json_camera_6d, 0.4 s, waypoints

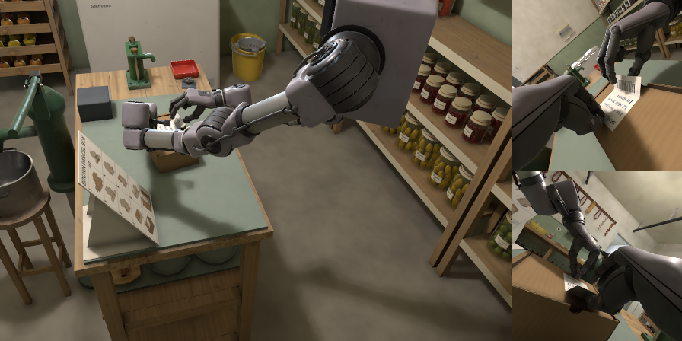R -261 -177 1413, -74 59 33, -65 -48 -59, 22, tips 14 26 124, 22 63 125, 5 63 125, -11 40 66, -27 38 59. L -336 -136 1383, -8 54 84, 6 84 -54, 0, tips 14 -41 124, 21 -51 125, 5 -50 125, -11 -51 122, -29 -52 110. Base. Camera 1726, 6 -75 -66
{"right": {"position": [-0.261, -0.177, 1.413], "rotation": [0.186, 0.650, -0.737, -0.649, -0.481, -0.589], "gripper": 0.022, "thumb": [0.014, 0.026, 0.124], "index": [0.022, 0.063, 0.125], "middle": [0.005, 0.063, 0.125], "ring": [-0.011, 0.040, 0.066], "little": [-0.027, 0.038, 0.059]}, "left": {"position": [-0.336, -0.136, 1.383], "rotation": [0.995, -0.005, 0.099, 0.058, 0.842, -0.537], "gripper": 0.000, "thumb": [0.014, -0.041, 0.124], "index": [0.021, -0.051, 0.125], "middle": [0.005, -0.050, 0.125], "ring": [-0.011, -0.051, 0.122], "little": [-0.029, -0.052, 0.110]}, "base": [0.000, 0.000, 0.000]}

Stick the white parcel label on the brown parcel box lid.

{"right": {"position": [-0.261, -0.175, 1.414], "rotation": [0.188, 0.644, -0.742, -0.645, -0.488, -0.588], "gripper": 0.025, "thumb": [0.015, 0.023, 0.125], "index": [0.022, 0.062, 0.125], "middle": [0.005, 0.061, 0.125], "ring": [-0.011, 0.040, 0.065], "little": [-0.027, 0.038, 0.059]}, "left": {"position": [-0.306, -0.129, 1.362], "rotation": [0.992, -0.028, 0.124, 0.079, 0.903, -0.423], "gripper": 0.000, "thumb": [0.015, -0.044, 0.124], "index": [0.021, -0.048, 0.125], "middle": [0.005, -0.049, 0.124], "ring": [-0.012, -0.051, 0.122], "little": [-0.029, -0.052, 0.110]}, "base": [0.000, 0.000, 0.000]}
